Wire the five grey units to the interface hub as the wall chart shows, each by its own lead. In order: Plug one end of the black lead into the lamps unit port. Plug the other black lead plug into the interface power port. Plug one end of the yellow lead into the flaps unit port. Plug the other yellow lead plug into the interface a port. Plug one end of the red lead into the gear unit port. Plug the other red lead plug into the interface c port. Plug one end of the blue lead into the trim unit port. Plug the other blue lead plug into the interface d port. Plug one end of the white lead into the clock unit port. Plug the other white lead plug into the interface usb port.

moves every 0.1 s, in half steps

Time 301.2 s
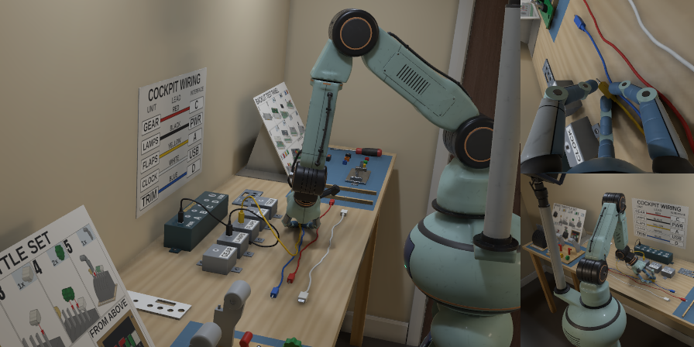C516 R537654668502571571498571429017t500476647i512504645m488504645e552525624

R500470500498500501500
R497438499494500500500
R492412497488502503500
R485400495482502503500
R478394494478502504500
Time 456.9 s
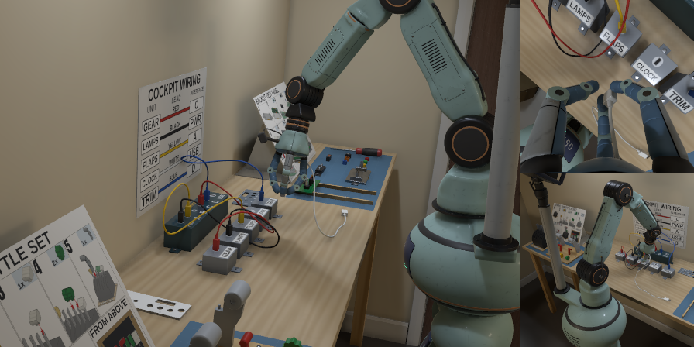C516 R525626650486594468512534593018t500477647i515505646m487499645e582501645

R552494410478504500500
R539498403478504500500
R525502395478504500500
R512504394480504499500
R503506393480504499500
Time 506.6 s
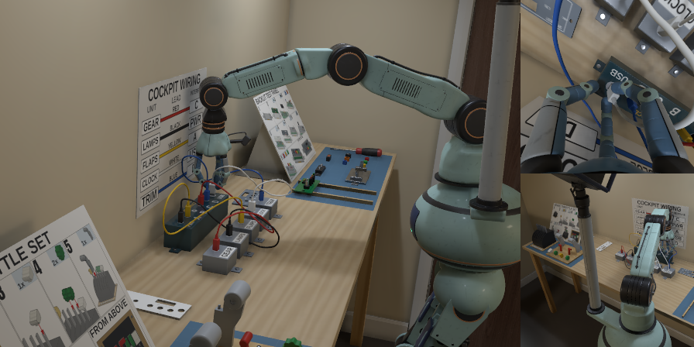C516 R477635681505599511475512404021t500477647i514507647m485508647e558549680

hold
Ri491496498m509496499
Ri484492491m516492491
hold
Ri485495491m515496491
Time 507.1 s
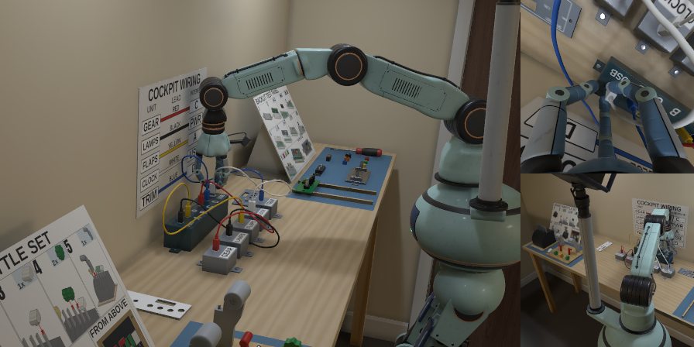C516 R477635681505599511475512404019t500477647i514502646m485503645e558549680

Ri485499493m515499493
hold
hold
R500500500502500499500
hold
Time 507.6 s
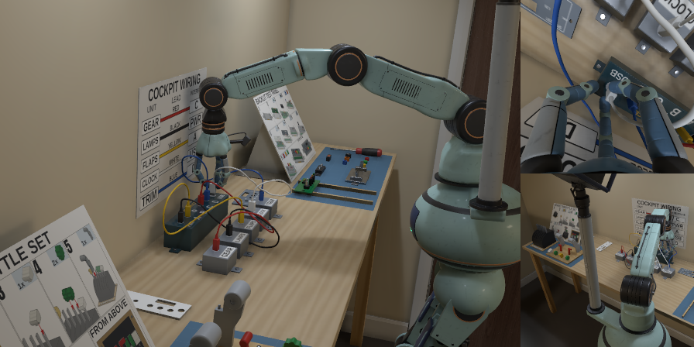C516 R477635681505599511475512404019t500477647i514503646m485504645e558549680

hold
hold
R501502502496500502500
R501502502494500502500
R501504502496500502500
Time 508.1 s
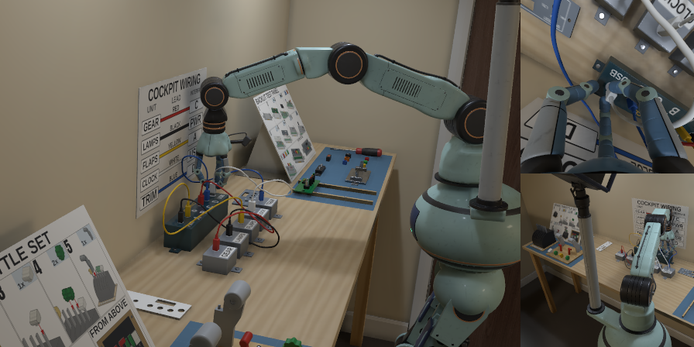C516 R477635681504599509475510404019t500477647i514503646m485504645e558548680

R500508500
R500510500
R499510498500500500500
R499510498
hold
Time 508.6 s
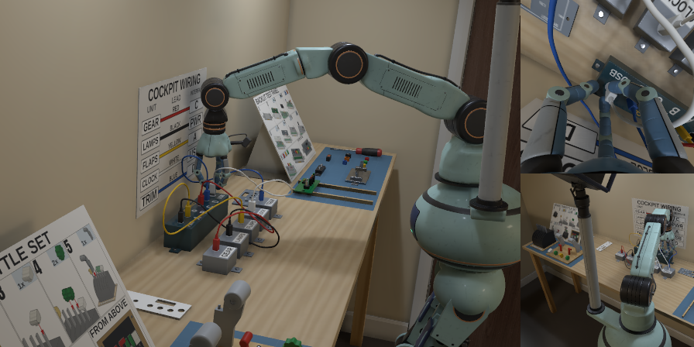C516 R477636681504600508475509404018t500477647i514502645m485503645e558548680

hold
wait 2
Ri483496491m517495491
hold
Rm517496491
Ri483498492m517498492
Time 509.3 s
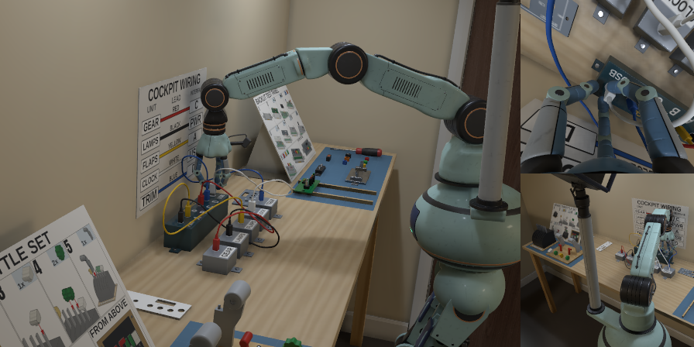C516 R477636681504600508475509404018t500477647i514500644m485501644e558548680

hold
hold
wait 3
R504506500503500507500
R508508499504500516500
R509508496506500519500
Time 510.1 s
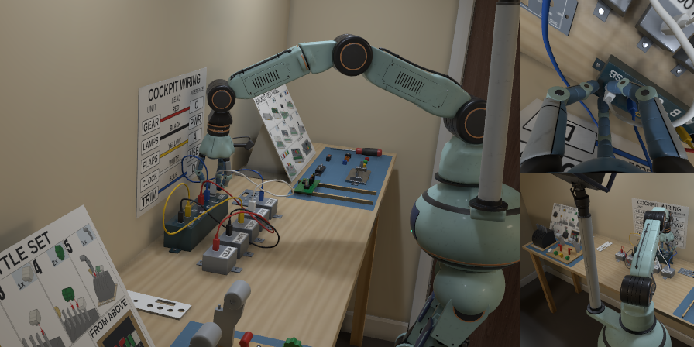C516 R478636681496599510474509404018t500477647i514500644m485501644e560543680

R507508497506500515500
R501508497501500502500
R494506500497500486500
R488508503494500481500
R490508502495500483500
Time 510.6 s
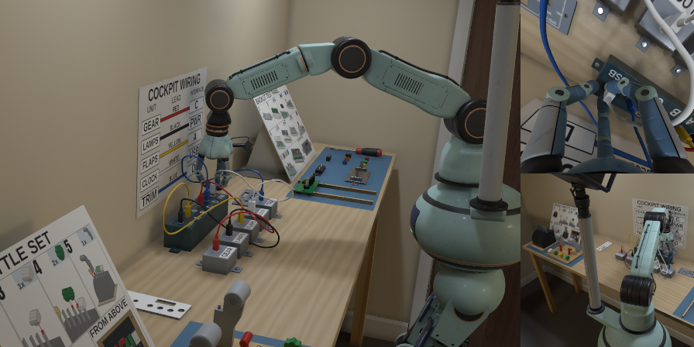C516 R477636680501600509475509404018t500477647i514500644m486500643e559544680

R494508500497500488500
R496508500499500492500
hold
R498508501498500496500
R498508501
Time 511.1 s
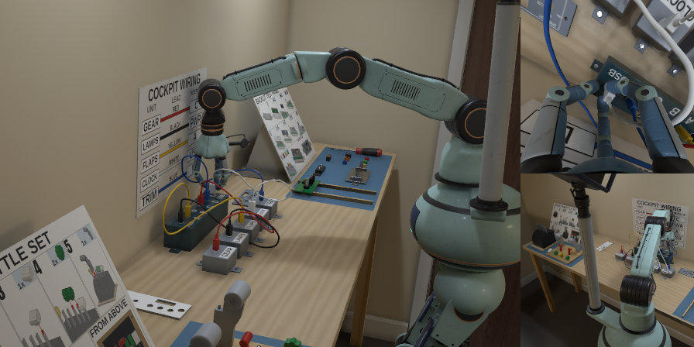C516 R477637680506600507475509404018t500477647i514500644m486500643e557551680

hold
hold
R505510496505500511500
R510510494506500521500
R513506495506500521500
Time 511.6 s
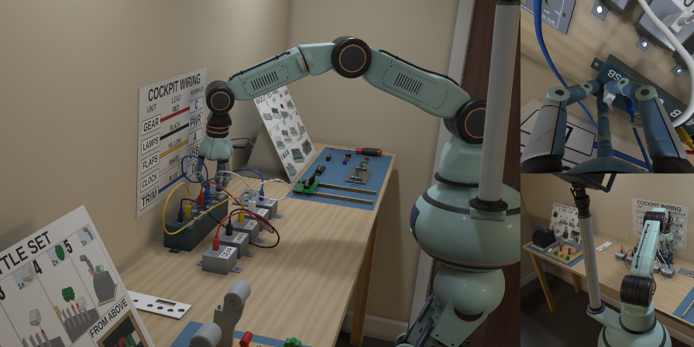C516 R478637680497599510474509404018t500477647i514500644m485499643e559544680

R509508496505500517500
R499508498501500502500
R491508499496500484500
R486508502495500476500
R487510501494500481500
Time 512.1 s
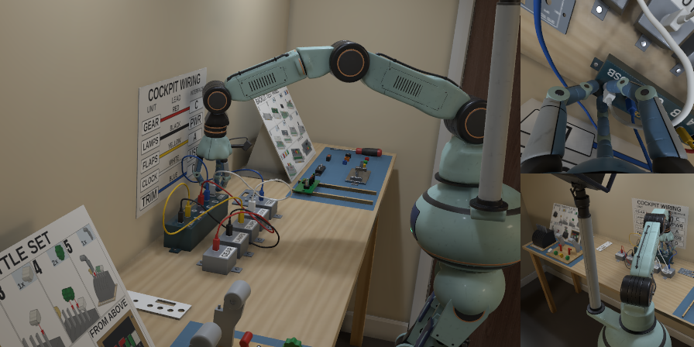C516 R477637680503600509475509404018t500477647i514499644m486499643e558547679

R497510499498500496500
R508512499503500512500
R512512497505500517500
R507512497503500512500
R500512500499500498500
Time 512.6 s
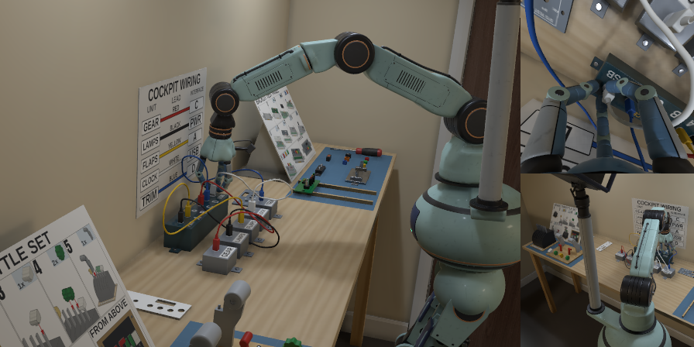C516 R478638680494599511474509404018t500477647i514498643m486498642e561541679

R496512500497500486500
R494512500496500484500
R496512502497500488500
R498512501
hold
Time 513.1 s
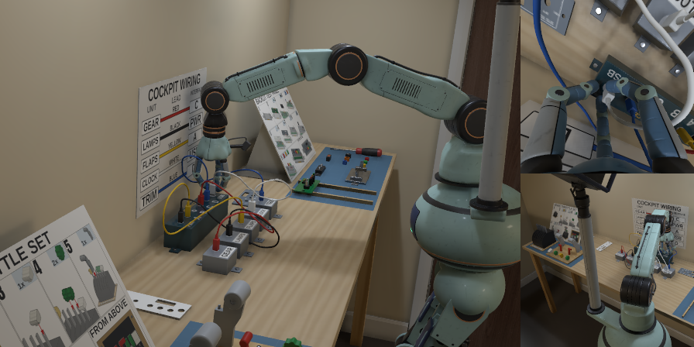C516 R477638680503600509475509404018t500477647i514498643m486498642e558549680

hold
hold
hold
R496512500498500496500
hold
R500514500501500502500
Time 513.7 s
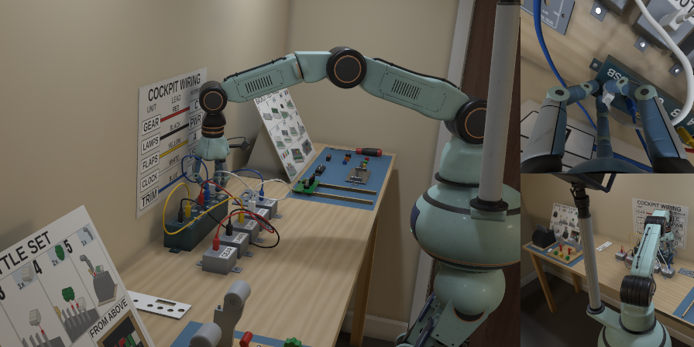C516 R477638680504600508475509404018t500477647i514498643m486498642e557551680

R506516498505500511500
R507516497504500516500
R506512498503500514500
R502508499501500502500
R496510500497500488500
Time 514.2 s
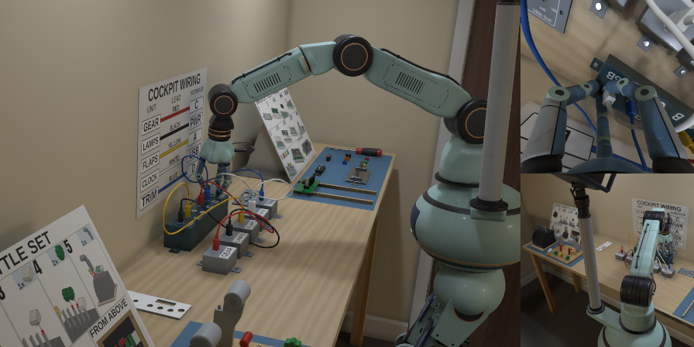C516 R478639680497599510474509404018t500477647i514499644m485498643e560543679

R491510499496500484500
R492512501497500486500
R496512500496500491500
hold
hold
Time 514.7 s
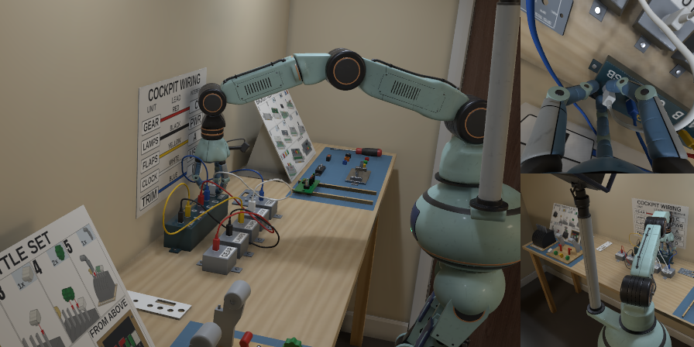C516 R477639680505600508475509404018t500477647i514498643m486497642e557552680

R497510499
hold
hold
R499508498
R499506498501500502500
R499506498
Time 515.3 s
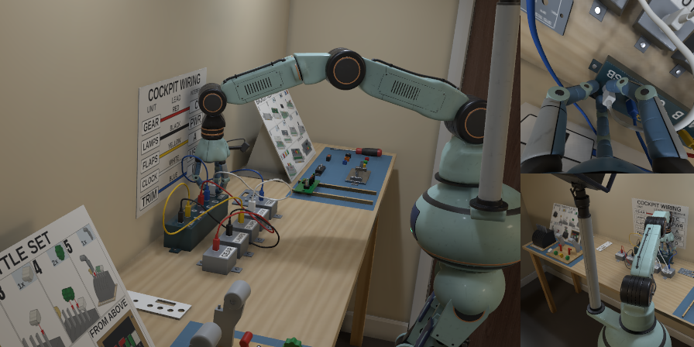C516 R477639680504600508475509404018t500477647i514498643m486498642e557551680

hold
R499506498
hold
Ri485502496m515502496
Ri481499491m519500491
hold
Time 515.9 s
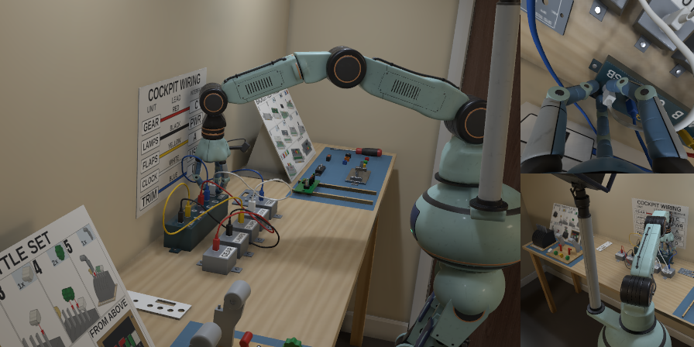C516 R477639680504600508475509404018t500477647i515498644m487497642e557551680

Ri480499490
hold
Rm518500491
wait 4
R504506498505500511500
R509506494506500521500
R510506494506500521500
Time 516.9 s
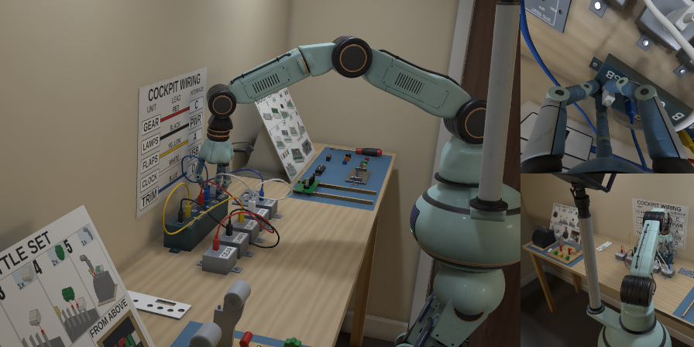C516 R477639679496599511474509404018t500477647i514497643m486497642e560544679

R509506494504500516500
R501506497499500498500
R491506499495500483500
R486506502493500477500
R488506503494500479500
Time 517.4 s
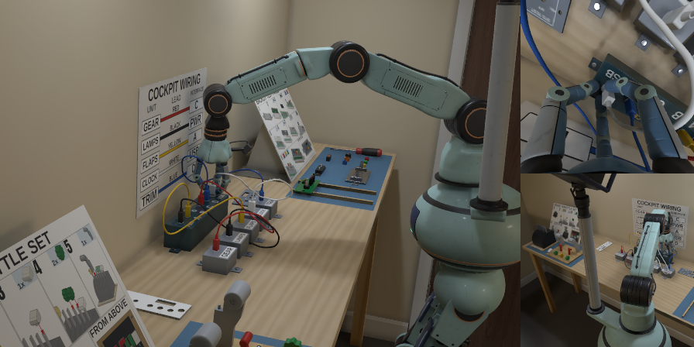C516 R477639679500600510475509404018t500477647i514497643m486496641e558547679

R494506502
R500506500
R502506499501498502500
hold
R500506500500500500500
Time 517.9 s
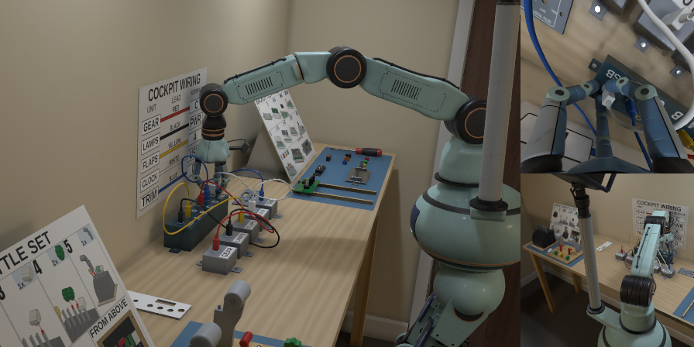C516 R477639679504600508475509404018t500477647i514497643m486496641e557551680

hold
hold
R500508500503500501500
R502510499508500503500
R504512500511500506500
R504514500512500508500
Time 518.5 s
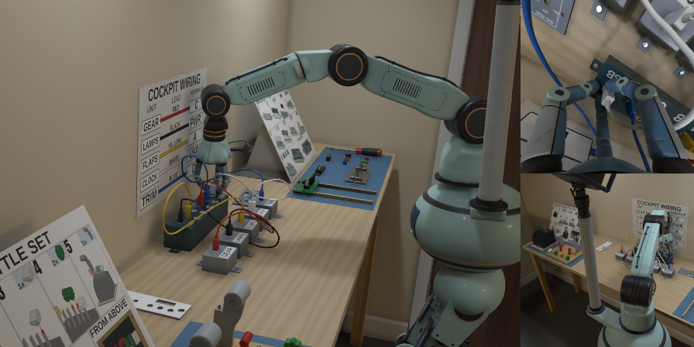C516 R477639680501599513475513404018t500477647i514497643m486496641e558548678

R500514500507500501500
R496514500503500492500
R494516500501500487500
R494516500501500487500
R498516501501500493500
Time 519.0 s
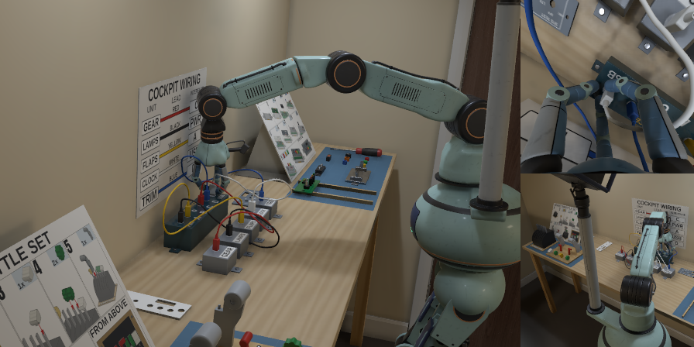C516 R477640680506598517476517405018t500477647i515496642m487496641e556555677

R500516500501500502500
R502510499502500504500
R502508499
hold
R500508500500500500500
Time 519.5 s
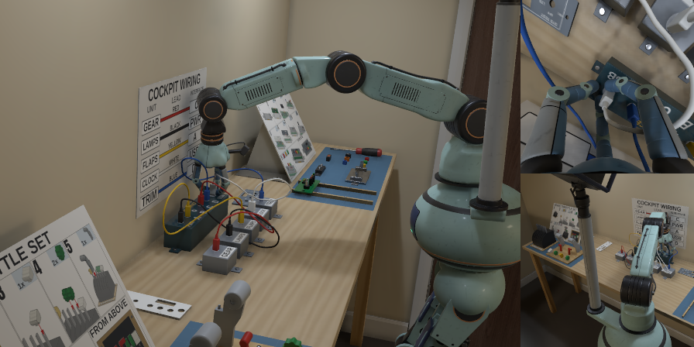C516 R477641680505598518476518405019t500477647i515496643m487496641e556553677

hold
hold
hold
R497510499499500498500
R494510500498500496500
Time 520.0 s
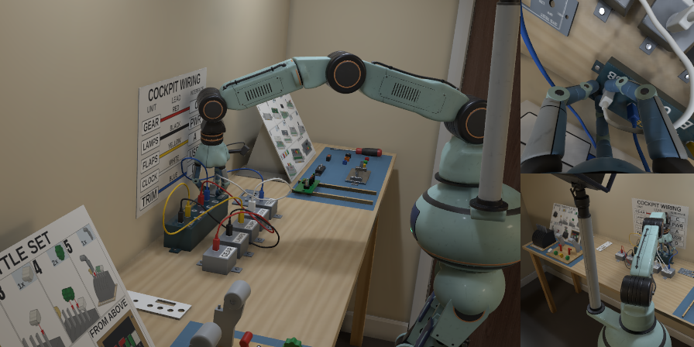C516 R477641680505598517476518405019t500477647i515496642m487496641e556554677

R492510501498500494500
R490510502498500494500
hold
hold
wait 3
R497510499502500499500
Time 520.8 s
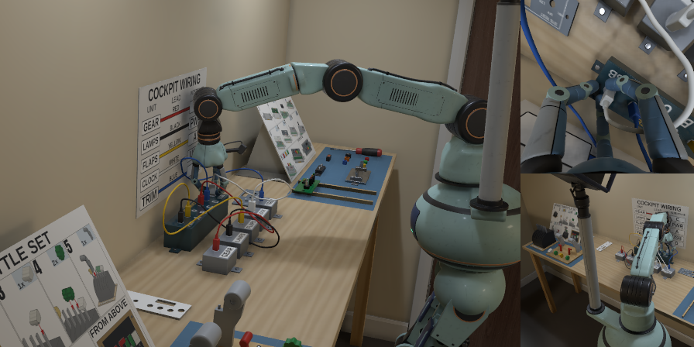C516 R476641680508598516476518405019t500477647i517496643m489496640e555559677

R500508500503500501500
R502510499503500503500
R504510498503500503500
hold
R502512499
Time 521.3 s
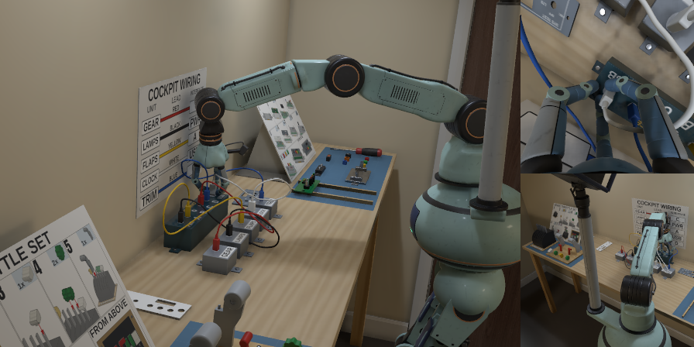C516 R477641680506598518475519405019t500477647i515496642m488496641e556556676

R500514500
R500514500
R500516500
hold
R500516500
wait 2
R500510500
R500502500
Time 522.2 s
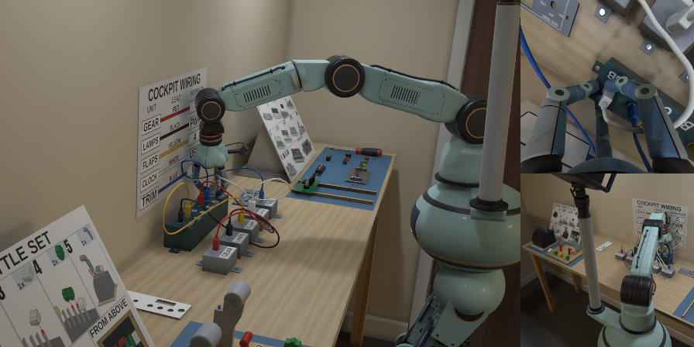C516 R477641680506598519476520405019t500477647i515496642m487495640e556556676

R500494500
R500486500
R500476500
R500466500
R499466498
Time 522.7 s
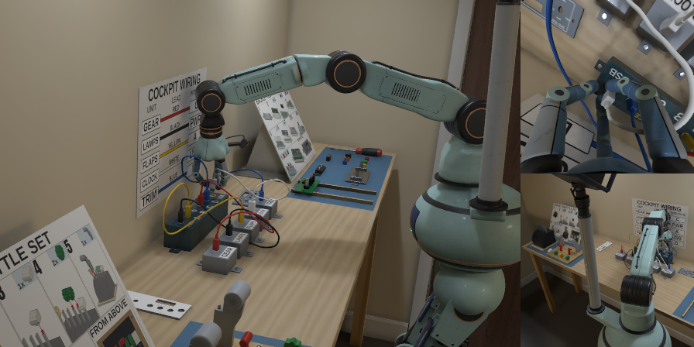C516 R477635680506598518476520405018t500477647i515499644m487497642e556553676

R499470498
R500478500
R500486500
hold
R500498500
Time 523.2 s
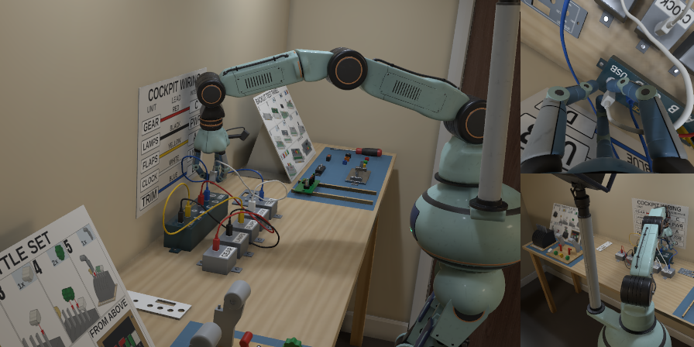C516 R477631680507598518476520405018t500477647i515499644m487497642e557551676

hold
hold
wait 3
R511464500502500499500
R524428501504500498500
R544416508510500498500
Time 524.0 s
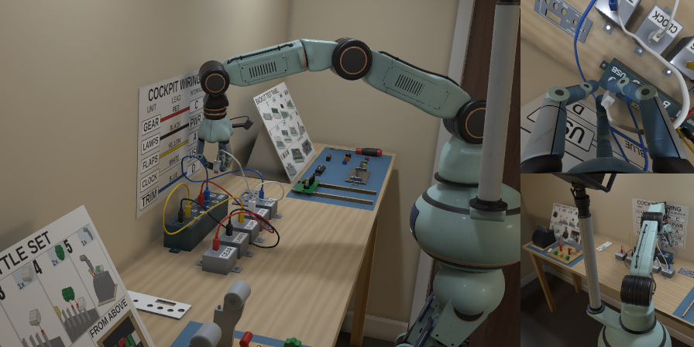C516 R479623680507598520476521405018t500477647i515499644m487497642e559545676

R563428516517500495500
R578446527521502494500
R591462532521502494500
R597476536521500494500
R602486538520500492500
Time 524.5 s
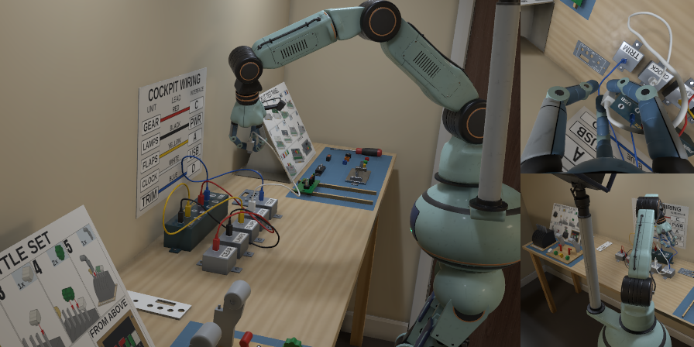C516 R503609689511592538477540411018t500477647i515499644m487497642e574520676

R602494538519502492500
R600498539517502495500
R600504539517502495500
R602510538519502494500
R597522536519502494500
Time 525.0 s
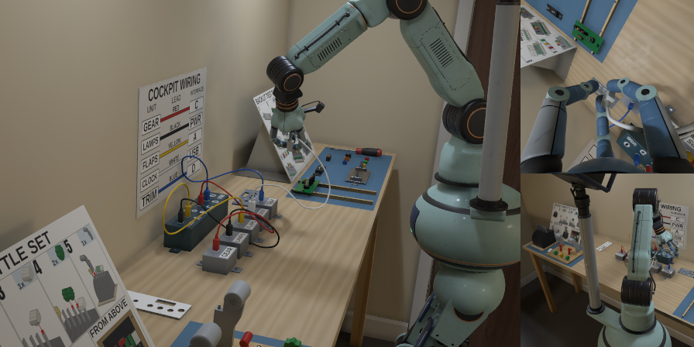C516 R530610699515584553477555419018t500477647i515499644m487497642e588506678

R592538534519500494500
R582558531517500493500
R569572526515502494500
R554588521516502496500
R540596514514500497500
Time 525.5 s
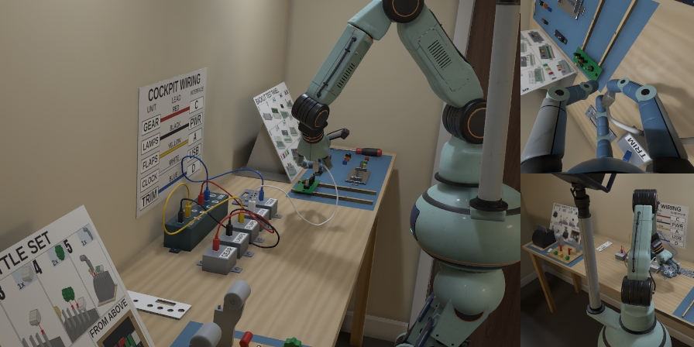C516 R549628707518574564479567429018t500477647i515499644m487497642e586508677

R529600508510500498500
R519596505507500497500
R509578501504500498500
R503562497
R501546493
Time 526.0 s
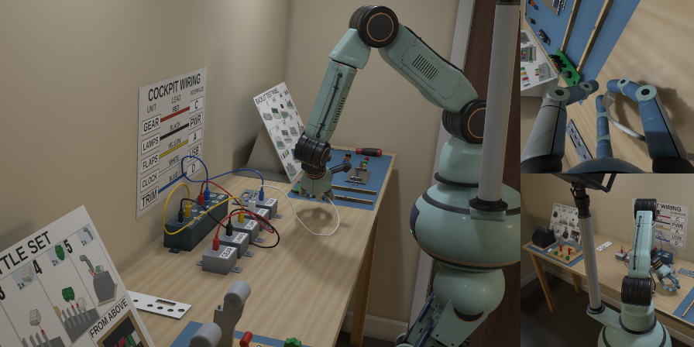C516 R553650707520571568480571432018t500477647i515500644m487497642e572523673

R499538492500500500500
R497528493
R498522494
R498514496
hold
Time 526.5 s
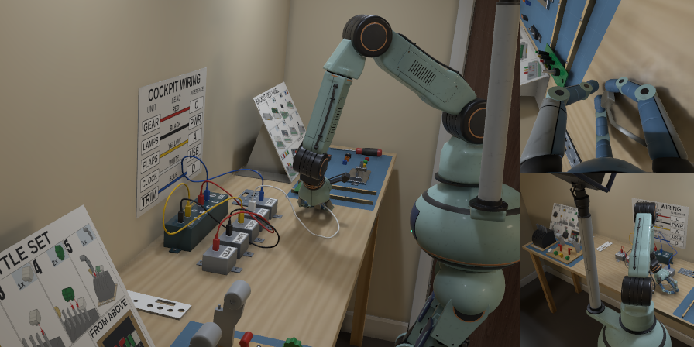C516 R552655705520571568480571432019t500477647i514496643m487495641e568529671

R501506502
hold
hold
R500504500i491499496m508499497
R499502498i500500501m501500500
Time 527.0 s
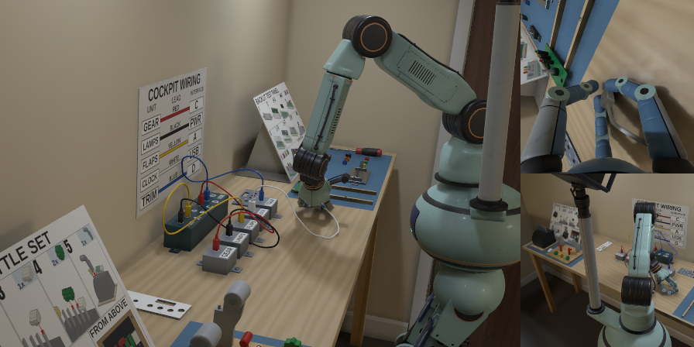C516 R552656705520571568480571432019t500477647i515496643m486494640e568529671

Rt500498500i502502500m498502500
R500500500t500495500i503504501m497504501
Rt500493500i509509501m492509502
Rt500496499i510513502m488511504
Rt500499500i506513503m493515505
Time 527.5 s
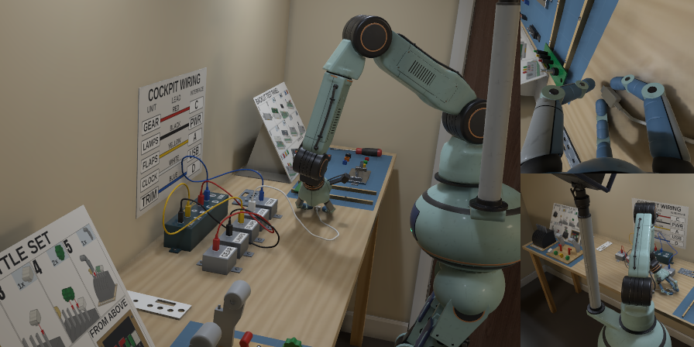C516 R552656705520571568480571432033t500471647i522502643m477502643e568529671

Rt500501500i504512503m497512504
Rt500501500i504512504m498512504
Ri505513504m497512504
Ri505515504m497513504
Ri506516504m496515504
Ri506517504m496516503
Ri508516504m495517503
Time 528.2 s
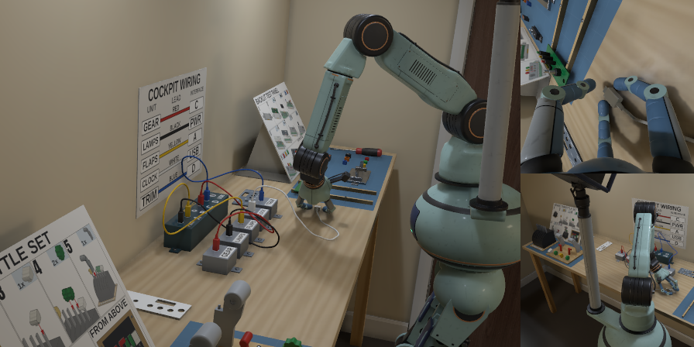C516 R552654705520570568480571432034t500472647i522507645m477506645e568529671

Ri508518504m495518503
Ri509519504m495520503
Rt500497500i512521503m491520503
Ri513523503m490521503
Ri514524503m489523503
Ri514525503m489524503
Ri514525503m489524503
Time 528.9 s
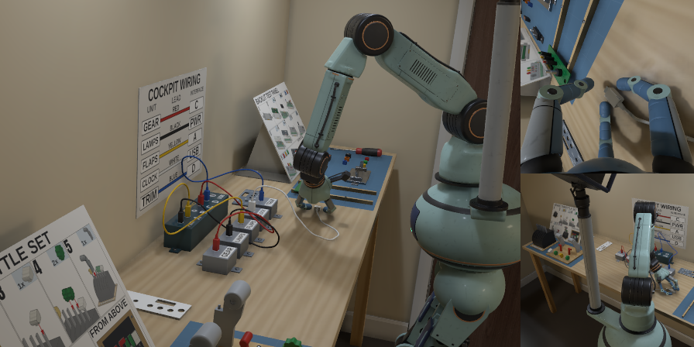C516 R552654706520570568480571433040t500469647i524511645m476510645e569528671

Ri514526503m488525503
Ri514527503m488526503
Ri515528503m488527503
Ri515528503m488528502
R498514496i515529503m487529502
R497500493i516529503m487529502
R494482485500500500500i516529503m487529502
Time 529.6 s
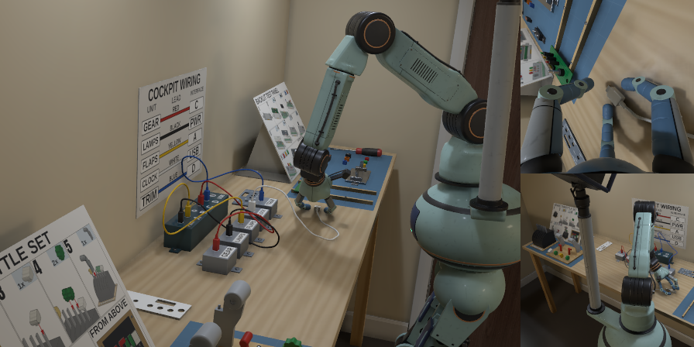C516 R552652705520570568480571433051t500469647i529519647m472520646e569527671

R490474470504500498500i514526502m488525502
R488470455506500498500i509519500m493519500
R485472448507500497500i502511499m497508500
R485474448508500499500i493493500m505489501
R489482461506500498500i488481499m508478500
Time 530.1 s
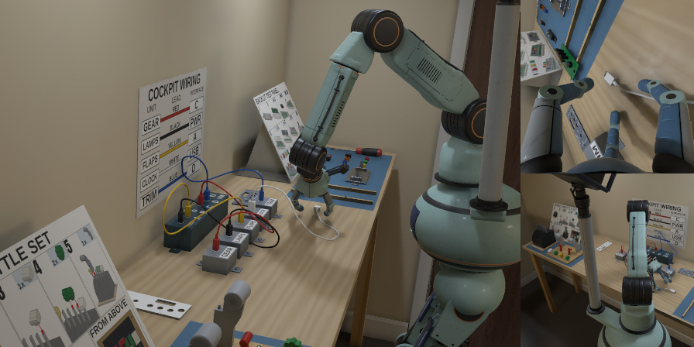C516 R549644693521566572481575437071t500469647i536537648m465535648e573525663

R495490476504500498500i488479499m509478499
R497496486504500498500i492485498m506486498
R497498493i497490499
Rm502497499
hold
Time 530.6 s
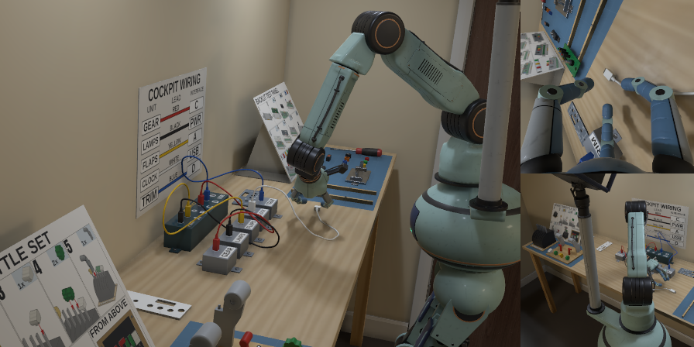C516 R548643690521564574482577438046t500469647i527516647m473516646e573526661

Ri500499500
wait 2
R506516521500498500500t500505500i496497500m504498500
R513530542500496500500
R513534549500494500500t500505500i495497500m504498500
R512532545500494500500t500505500i495497500m504498500
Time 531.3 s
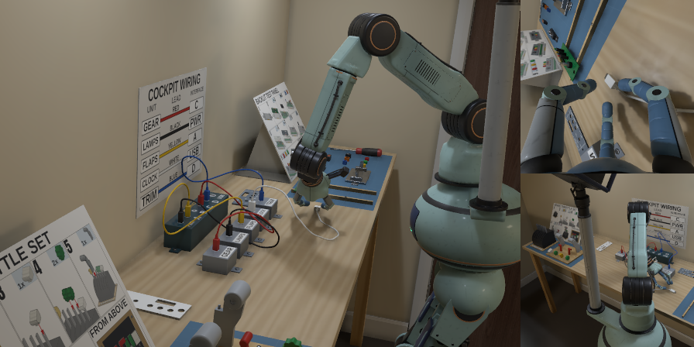C516 R550648697520564574484577438037t500474647i523513647m477514646e571528664

R509530533t500504500m504498500
R504526520m504498500
R501522508t500504499i494497498m505497499
R502520504t500501500i499500500m501499500
R501512502
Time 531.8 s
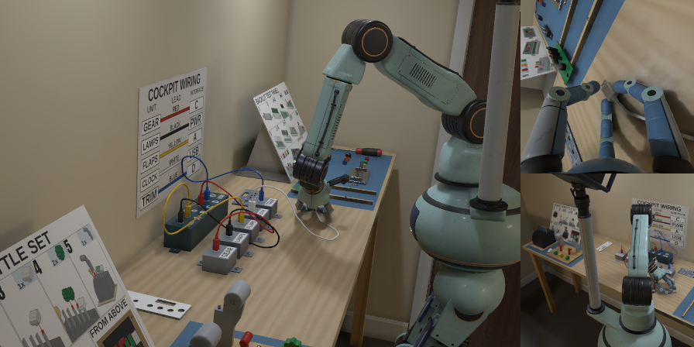C516 R551654702518564574485577438023t500479646i517508645m482508645e567532666

R500508500
Rt500499500i503505502m499505502
Ri503506502m498506503
Ri503508502m498508503
Ri503509503
Ri504510503m497510503
Ri504510503m497511503
Ri504511503m496511503
R497502503i505512503m496512503
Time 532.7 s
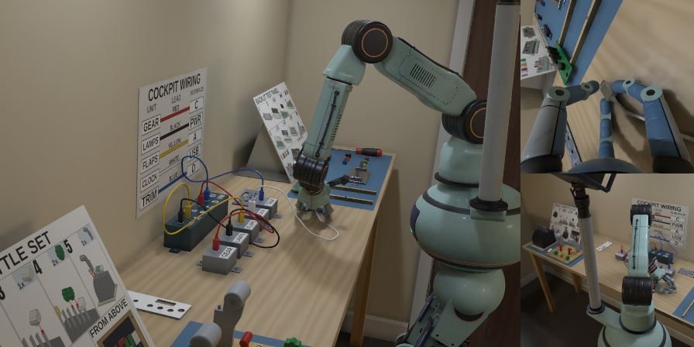C516 R551654702518564575485577438024t500478646i517507645m483507645e567532666

R493500505i505513503m496513503
R493504503m495512503
R496510500i504511502m494511503
R497512499i503511502m492511503
Ri502512503m492512504
Rm491513504
